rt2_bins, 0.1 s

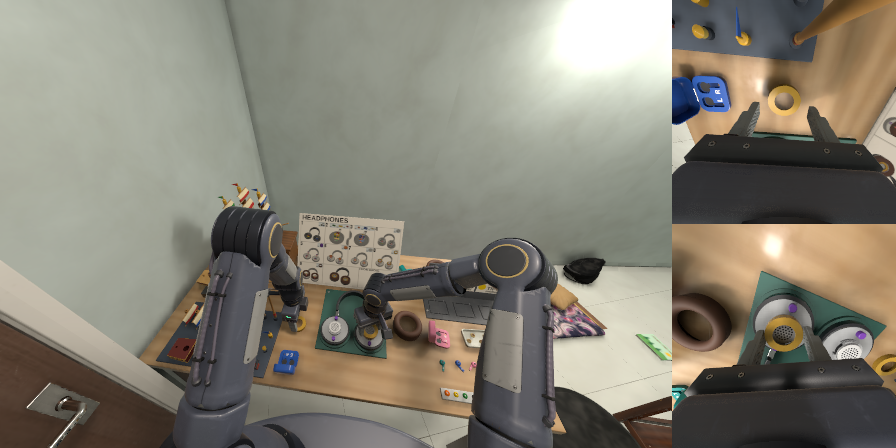R 433 -58 62, 0 0 -100, -44 90 0, 54. L 447 197 52, 0 -1 -100, 100 -1 0, 69. Base. Camera 59 11 809, 77 10 -63, 12 -99 0

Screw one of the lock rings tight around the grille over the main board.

0 128 128 126 128 128 128 139 128 128 128 128 128 128 95 128 128 128
